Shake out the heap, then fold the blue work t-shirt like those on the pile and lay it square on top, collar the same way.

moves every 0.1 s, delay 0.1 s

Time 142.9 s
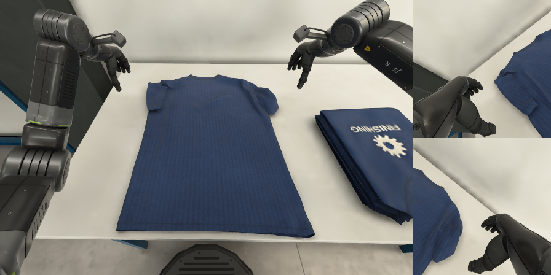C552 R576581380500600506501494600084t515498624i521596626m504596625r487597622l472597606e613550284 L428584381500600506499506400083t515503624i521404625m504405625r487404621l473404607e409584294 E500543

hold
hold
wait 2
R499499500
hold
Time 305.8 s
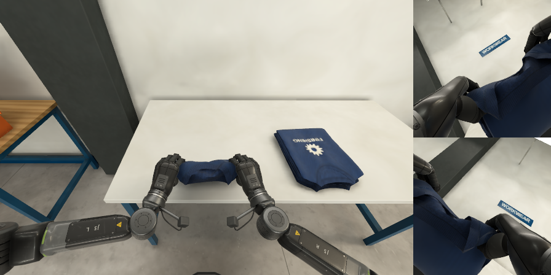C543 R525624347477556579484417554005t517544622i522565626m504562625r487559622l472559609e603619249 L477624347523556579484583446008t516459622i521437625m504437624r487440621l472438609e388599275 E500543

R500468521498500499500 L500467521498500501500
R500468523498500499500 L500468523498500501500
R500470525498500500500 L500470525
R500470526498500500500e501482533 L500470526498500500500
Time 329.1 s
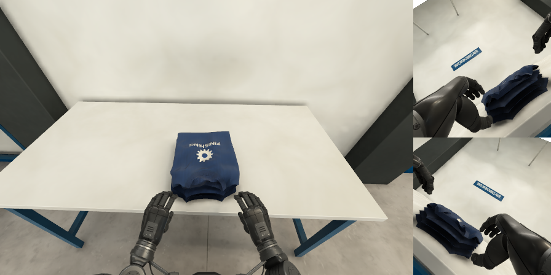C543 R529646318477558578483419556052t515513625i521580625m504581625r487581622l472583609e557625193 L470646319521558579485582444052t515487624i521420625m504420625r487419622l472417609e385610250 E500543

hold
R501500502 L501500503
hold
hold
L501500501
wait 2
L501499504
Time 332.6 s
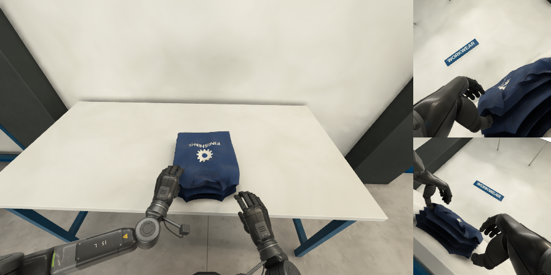C543 R529646318477558578483419556052t515513625i521580625m504581625r487581622l472583609e557625193 L474644345518564574485576437052t515487624i521420625m504420625r487419622l472417609e392612263 E500543

L501500507e502498506
L502500507
L501499508
L502499508
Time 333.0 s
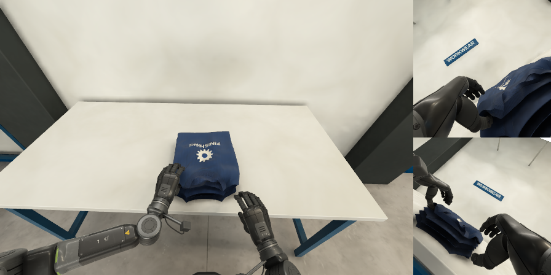C543 R529646318477558578483419556052t515513625i521580625m504581625r487581622l472583609e557625193 L475645347518565574485576437052t515487624i521420625m504420625r487419622l472417609e393612265 E500543

L502499507
L502500506
L501500505
L500500504
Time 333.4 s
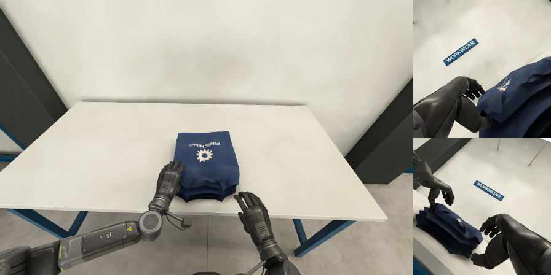C543 R529646318477558578483419556052t515513625i521580625m504581625r487581622l472583609e557625193 L475644350518565574485576437052t515487624i521420625m504420625r487419622l472417609e394612266 E500543

hold
hold
hold
L501500500t501497500i500501500r501505500l500505500
L501500499t501492500i500504500m500502500r501506500l500506500
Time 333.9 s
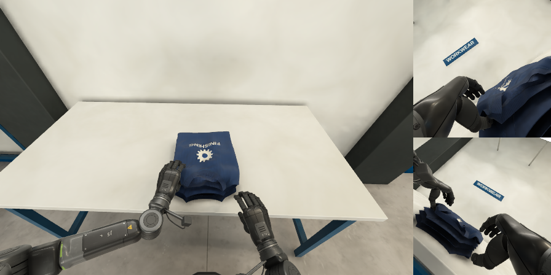C543 R529646318477558578483419556052t515513625i521580625m504581625r487581622l472583609e557625193 L475644351518565574485576437052t515487624i521420625m504420625r487419622l472417609e394612266 E500543

L500500498t500495500i500505500m500505500r500504500l500503500
Lt500496500i500505500r500504500l500504500
L500499499t500497500i500504500m500505500
L500499499t500496500m500501500r500505500l500505500
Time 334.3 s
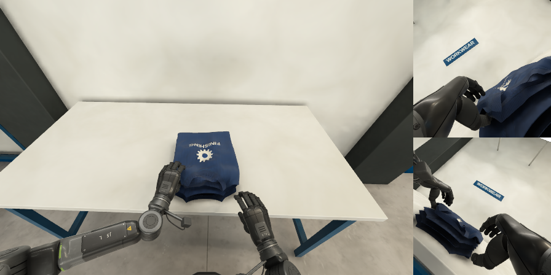C543 R529646318477558578483419556052t515513625i521580625m504581625r487581622l472583609e557625193 L475644350518564574485576437041t515481624i521425625m504424625r488425622l472424609e394612266 E500543

L500500499t501486497i499507499m501503499r500504500l500504500
L500500499t500497500i500504500m500505500r500504500l500504500
L500500499t499498500i500504500r500503500
L500500498t499500501i500503500m500504500r500505500l500504500
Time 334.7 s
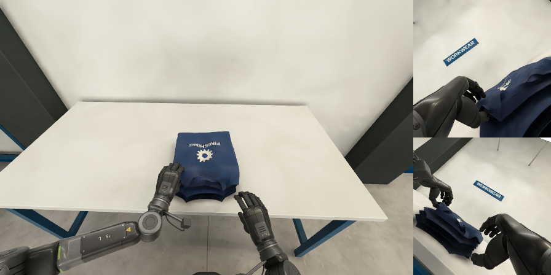C543 R529646318477558578483419556052t515513625i521580625m504581625r487581622l472583609e557625193 L475644349518565574485576437027t516472623i521431625m504428625r488430622l472428609e394612265 E500543

L500500498i500504500m500505500
Lt500497500i500504500m500505500r500505500l500505500
L500499499t500497500i500504500m500505500
L500499499t500497500i500504500m500505500r500505500l501505500
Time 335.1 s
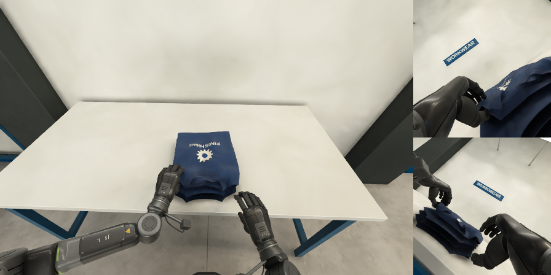C543 R529646318477558578483419556052t515513625i521580625m504581625r487581622l472583609e557625193 L475644348518565574485576437021t515472624i521436625m504435625r488436622l472434609e393612265 E500543

L500500499t500497500i500504500m500505500r500503500
L500500499t500497500i500504500m500505500r500505500l500505500
L500500499t500496500i500504500m500505500
L500499499t500496500i500504500m500505500r500505500l500505500
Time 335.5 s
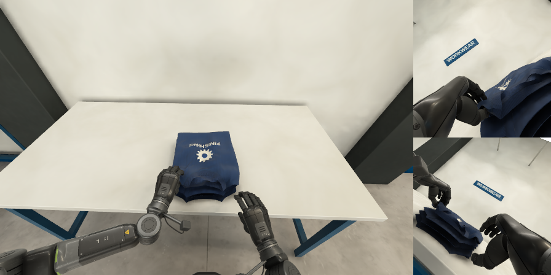C543 R529646318477558578483419556052t515513625i521580625m504581625r487581622l472583609e557625193 L474644347518565574485576437013t515468624i521441625m504441625r488441622l472439609e393612264 E500543

L500499499t500496500i500505500m500505500r500506500l500506500
L500500499t500496500i500505500m500506500r500506500l500506500
L500500499t500495500i500505500m500506500r500506500l500506500
Lt499495500i500506500m500506500r500506499l501506500
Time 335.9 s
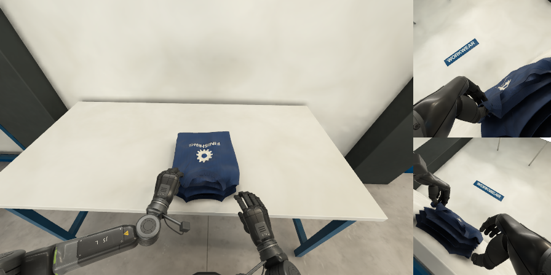C543 R529646318477558578483419556052t515513625i521580625m504581625r487581622l472583609e557625193 L474644346518565574485576437003t516464625i521446626m504447626r488448622l472446609e392612264 E500543

Lt499494500i500506499m500506499
Li500507498
Lt501484495i499509497m501507497
Lt502472489i498515494m502510495
Lt504465483i497520491m502513493
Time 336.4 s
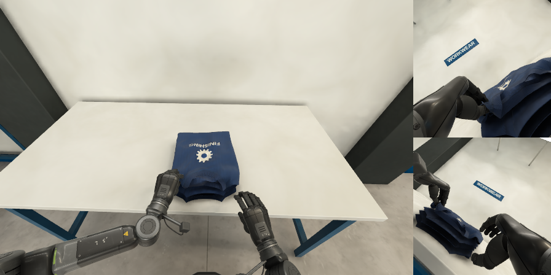C543 R529646318477558578483419556052t515513625i521580625m504581625r487581622l472583609e557625193 L474644346518565574485576437001t515464626i522448626m503449627r488453621l473451609e392612264 E500543

hold
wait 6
L501498501
L500496502
L499493502
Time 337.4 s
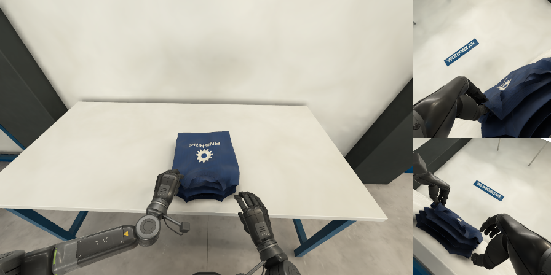C543 R529646318477558578483419556052t515513625i521580625m504581625r487581622l472583609e557625193 L474644346518565574485576437000t516463625i522449626m505450627r488453621l473451609e392612264 E500543

L499490502
L499487502
L498486502
L498486502e495493504
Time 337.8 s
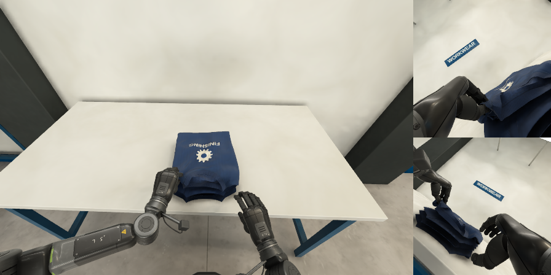C543 R529646318477558578483419556052t515513625i521580625m504581625r487581622l472583609e557625193 L474641347518565574485576437000t516463625i522449626m505450627r488453621l473451609e391610264 E500543

L498488502
L499491502500500501500
L500494502
hold
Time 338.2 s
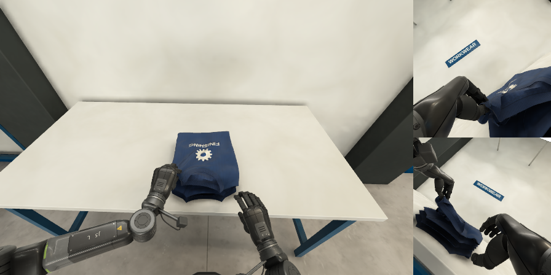C543 R529646318477558578483419556052t515513625i521580625m504581625r487581622l472583609e557625193 L473636347518565574485576437000t516463625i522449626m505450627r488453621l473451609e389608265 E500543

hold
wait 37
L500501500499500500500
L500502500498500500500
L500504500496500501500
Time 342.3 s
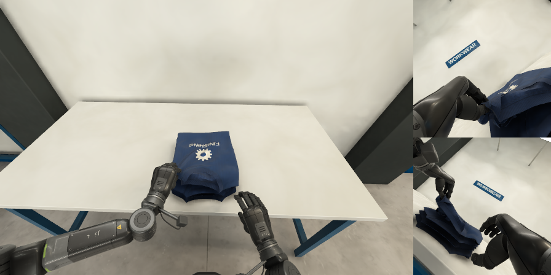C543 R529646318477558578483419556052t515513625i521580625m504581625r487581622l472583609e557625193 L473635347517565574485576437000t516463625i522449626m505450627r488453621l473451609e389608265 E500543

L501504500495500501500
L501505499495500501500
L501505499495500501500
L500506500495500501500
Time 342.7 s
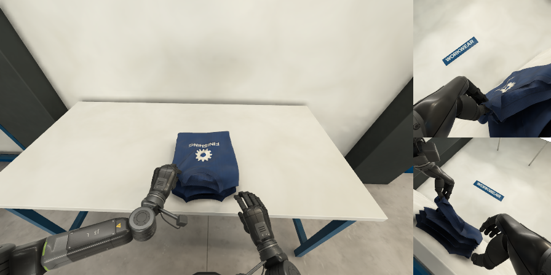C543 R529646318477558578483419556052t515513625i521580625m504581625r487581622l472583609e557625193 L473637346517569571484572433000t516463625i522449626m505450627r488453621l473451609e389607266 E500543

L500505500494500501500
L500506500494500501500
L501505500495500501500
L501505500495500502500
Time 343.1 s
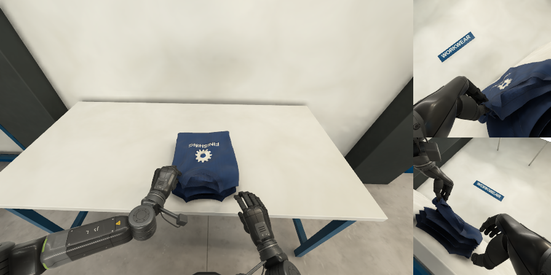C543 R529646318477558578483419556052t515513625i521580625m504581625r487581622l472583609e557625193 L473640346516574565483567428000t516463625i522449626m505450627r488453621l473451609e389607267 E500543

L501505500495500502500
L501505500495500501500
L501506500495500501500
L501506500495500501500
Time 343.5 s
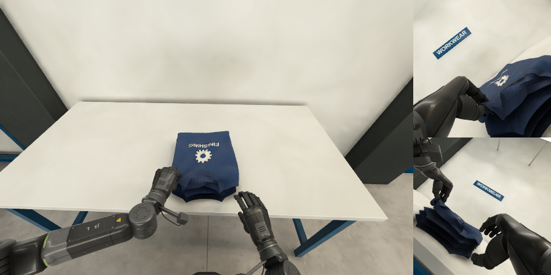C543 R529646318477558578483419556052t515513625i521580625m504581625r487581622l472583609e557625193 L473642345514578561482563424000t516463625i522449626m505450627r488453621l473451609e389606268 E500543

L501506500495500501500
L501505500496500500500
L502505501497500501500
L503506502498500501500
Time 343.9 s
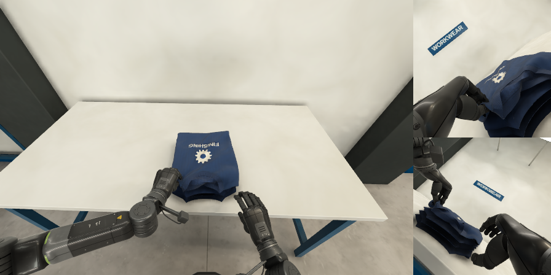C543 R529646318477558578483419556052t515513625i521580625m504581625r487581622l472583609e557625193 L473645345513582556482557420000t516463625i522449626m505450627r488453621l473451609e389606269 E500543

L503506502498500501500
L503506502
L503505502
L503505502
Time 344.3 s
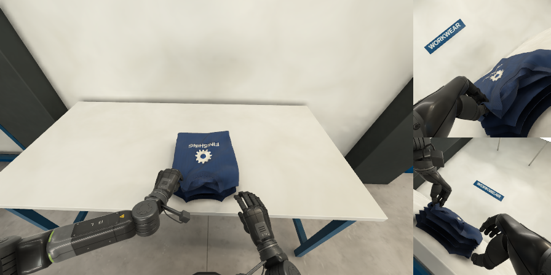C543 R529646318477558578483419556052t515513625i521580625m504581625r487581622l472583609e557625193 L474647345513583554481555419000t516463625i522449626m505450627r488453621l473451609e391607269 E500543

L502505502e502500503
L502504502
hold
hold
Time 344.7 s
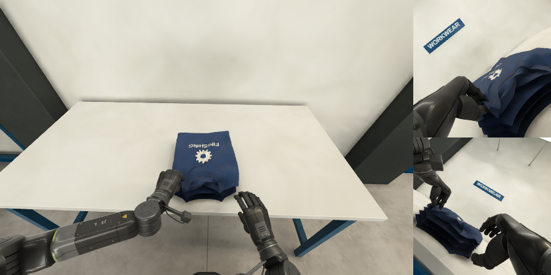C543 R529646318477558578483419556052t515513625i521580625m504581625r487581622l472583609e557625193 L474649346513583554481555419000t516463625i522449626m505450627r488453621l473451609e392607270 E500543

hold
L499500501
L497499501t503466484
L497499500t502473489i497513494m500508495r500497501l499497500
L498498499t500485495i498506497m500502497r500496500l500496500
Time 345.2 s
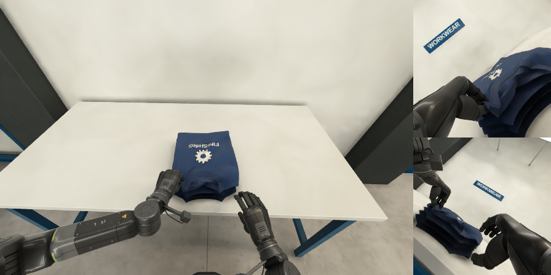C543 R529646318477558578483419556052t515513625i521580625m504581625r487581622l472583609e557625193 L474649346513583554481555419000t516463625i522449626m505450627r488453621l473451609e391607270 E500543

L499498498t500500499i500494500m500493499r500490500l500490500
L500498498t500496499i501500499m500498498r500495500l500495500
L500498498t500503499i500495499m500494498r500492500l501495500
L500498498t499501499i500498499m500497499r500497500l500497500
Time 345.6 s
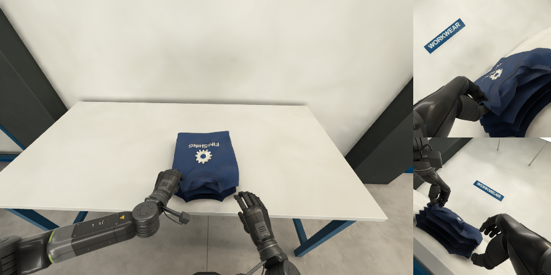C543 R529646318477558578483419556052t515513625i521580625m504581625r487581622l472583609e557625193 L473648345513583554481555419003t515462625i521444626m504444625r488445621l473443609e390607269 E500543

L500498498t499508499i500492498m500492499r500493500l500492500
L500498498t500504500i500497500m500497500r500497500l499495500
L500497498t500508501i500493501m500494501r500493500l500493500
L500497498t500504501i500496501l500495500
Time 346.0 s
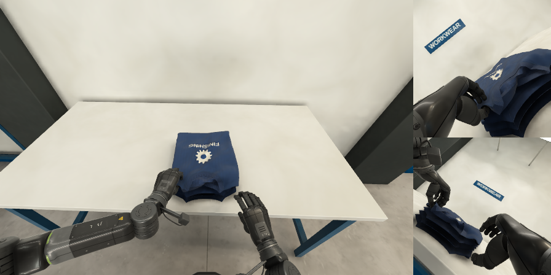C543 R529646318477558578483419556052t515513625i521580625m504581625r487581622l472583609e557625193 L473647343513583554481555419015t515468624i521438625m504438624r488439621l472436609e390606269 E500543

L500498498t500508500i500493500m500493500r500492500l500492500
L500498498t500502500i500499500m500499500r500498500l500498500
L500498498t500506500i500495500m500495500r500495500l500495500
L500497498t500502500i500498500m500498500r500498500l500498500
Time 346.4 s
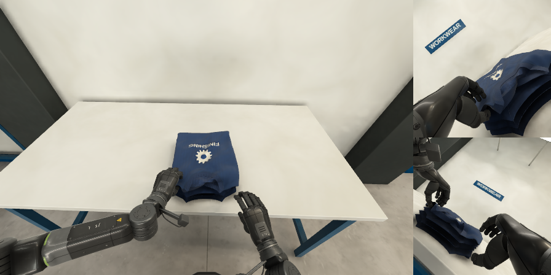C543 R529646318477558578483419556052t515513625i521580625m504581625r487581622l472583609e557625193 L473646342513583554481555419027t515474625i521433625m504433625r488432621l472430610e389606268 E500543

L499497496t500506500i500493500m500493500r500493500l500493500
L498496493t500501500i500498500m500498500r500498500l500498500
L497494489t500506500i500494500m500494500r500494500l500494500
L497491485t500502500i500498500m500499500r500499500l500499500
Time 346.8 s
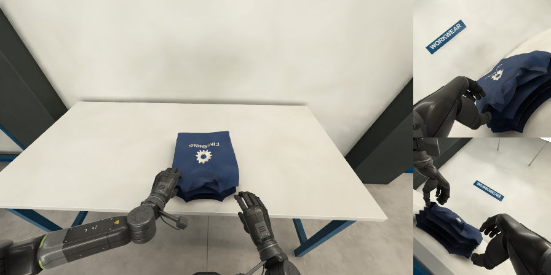C543 R529646318477558578483419556052t515513625i521580625m504581625r487581622l472583609e557625193 L472645340513583554481555419036t515479625i521427625m504427625r487426621l472425610e388606267 E500543

L497490482t501506500i500495500m500495500r500495500l500495500
L496490480t501502500i500499500m500498500r500499500l500499500
L496489479t500505500i500496500m500495500r500495500l500495500e490493492
L495489479e490492492
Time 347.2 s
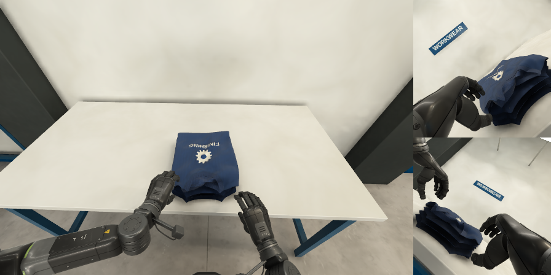C543 R529646318477558578483419556052t515513625i521580625m504581625r487581622l472583609e557625193 L470641332513583554481555419045t515483625i521423625m504423625r487423621l472421610e385604264 E500543

L496490483t500503500i500497500
L497493486
L499495491
L499497494
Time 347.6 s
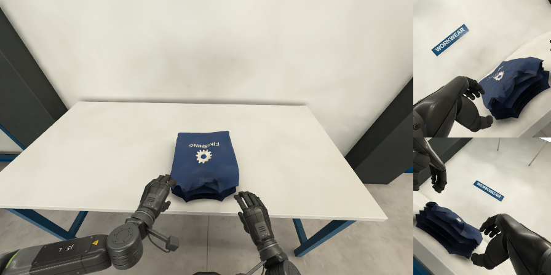C543 R529646318477558578483419556052t515513625i521580625m504581625r487581622l472583609e557625193 L469638326513583554481555419052t515487625i521420625m504420625r487419621l472417610e382601261 E500543

hold
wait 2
Li500499500
Lt516494501i500489500m500496501r500499500
Lt542471493i502471495m500480502r499488501l499497499
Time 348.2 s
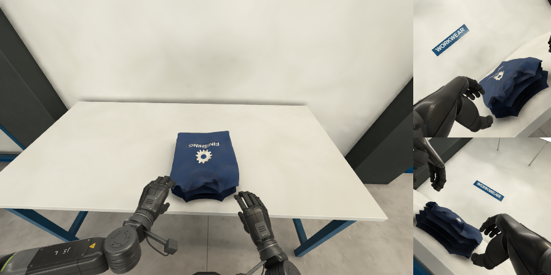C543 R529646318477558578483419556052t515513625i521580625m504581625r487581622l472583609e557625193 L468637324513583554481555419052t515487625i521420625m504420625r487419621l472417610e381601260 E500543

Lt552448477i504453484m500458497r498467497l496488496
Lt534434460i505453475m500441482r496449484l491471486
Lt502437456i503472482m500456480r496456480l491470482
Lt485460471i501489490m500479486r498477486l493476481
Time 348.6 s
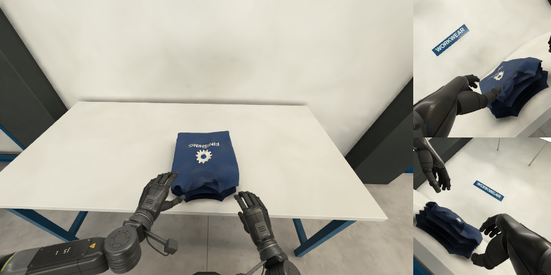C543 R529646318477558578483419556052t515513625i521580625m504581625r487581622l472583609e557625193 L468637324513583554481555419049t572437603i525371611m504374622r485384618l467402605e381601260 E500543

Lt488484489i501495494m500490491r499490491
Lt490495499i500496495m500493494r499494493l498494494
Ri500501500 Lm500495495
Rt516506500i501511500m500504501r500501500
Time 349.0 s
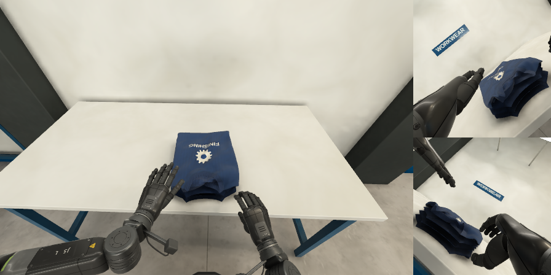C543 R529646318477558578483419556052t515513625i521580625m504581625r487581622l472583609e557625193 L468637324513583554481555419030t559398575i527358598m504348604r482358600l460378586e381601260 E500543

Rt542529493i502529495m500520502r499511500l499504499 Lr500499499
Rt552552477i504547483m500542497r498533497l495515495
Rt535566461i504547475m501559482r496551485l491526488 Lt501499499
Rt501563456i503528482m501544480r497544480l490530482
